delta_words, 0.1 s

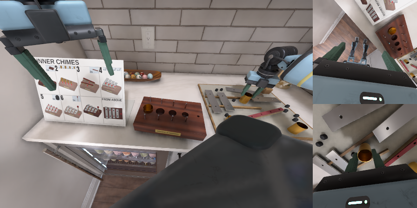R 509 370 446, 0 100 0, 91 0 -42, 40. L -167 121 211, 0 100 0, 86 0 51, 110. Base. Camera 439, 0 71 71, 100 0 0

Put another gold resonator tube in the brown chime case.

R up 35 close 4 L right 0
